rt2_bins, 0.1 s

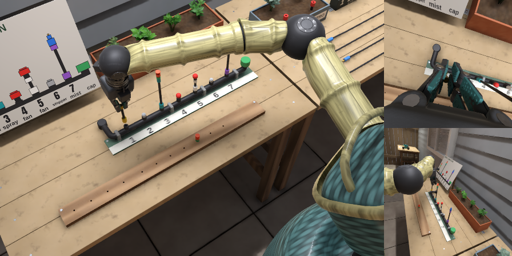R 793 208 163, 25 3 -97, 13 -99 0, 11. Camera -13 351 1159, 51 -25 -82, -44 -90 0

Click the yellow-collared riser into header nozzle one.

0 128 128 125 128 128 128 255
